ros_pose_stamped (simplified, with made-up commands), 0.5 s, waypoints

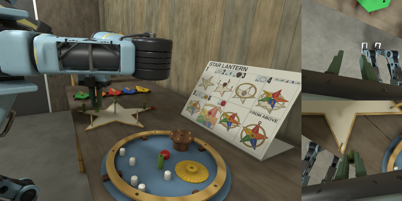R 341 -173 108, 0 -1 -100, 51 -86 1, 14. L 350 335 155, -1 0 -100, -21 -98 0, 40. Base. Camera -8 -780 338, 70 65 -30, 68 -73 3
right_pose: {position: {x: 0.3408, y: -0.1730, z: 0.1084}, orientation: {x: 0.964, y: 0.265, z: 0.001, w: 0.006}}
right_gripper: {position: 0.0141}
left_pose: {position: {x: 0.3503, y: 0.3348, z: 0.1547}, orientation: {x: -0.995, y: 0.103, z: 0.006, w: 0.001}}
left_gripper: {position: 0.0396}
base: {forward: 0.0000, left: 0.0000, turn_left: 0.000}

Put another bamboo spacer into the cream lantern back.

right_pose: {position: {x: 0.3403, y: -0.1450, z: 0.1086}, orientation: {x: 0.966, y: 0.260, z: 0.005, w: 0.005}}
right_gripper: {position: 0.0000}
left_pose: {position: {x: 0.3502, y: 0.3349, z: 0.1546}, orientation: {x: -0.995, y: 0.103, z: 0.006, w: 0.000}}
base: {forward: -0.0002, left: -0.0001, turn_left: 0.000}
